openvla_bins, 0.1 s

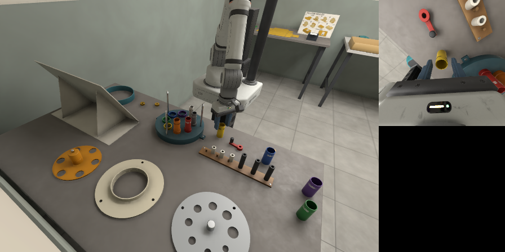R 146 -5 824, -4 77 63, -89 26 -38, 47. Base. Camera 578, 5 -77 -63

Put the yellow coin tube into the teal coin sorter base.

128 129 128 128 128 128 89 128 128 128
